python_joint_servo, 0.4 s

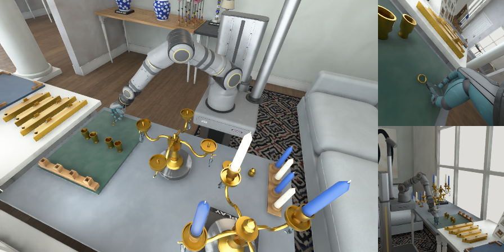R joints 44 52 -27 98 41 1 -7, 248 -488 12, 0 -1 -100, 3 -100 1, 11, tips 13 25 104, 13 60 105, 5 37 57. Torso joints 526. Base. Camera 791 60 656, -69 -20 -70, -34 94 7
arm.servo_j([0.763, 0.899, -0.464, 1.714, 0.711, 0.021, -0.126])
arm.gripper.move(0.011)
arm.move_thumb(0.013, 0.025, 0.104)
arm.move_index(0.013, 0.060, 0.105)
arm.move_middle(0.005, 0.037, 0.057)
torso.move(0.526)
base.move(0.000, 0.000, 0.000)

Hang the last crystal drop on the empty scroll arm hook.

arm.servo_j([0.783, 0.736, -0.393, 1.758, 0.613, 0.085, -0.237])
arm.gripper.move(0.000)
arm.move_thumb(0.013, 0.028, 0.103)
arm.move_index(0.013, 0.054, 0.104)
arm.move_middle(0.005, 0.038, 0.055)
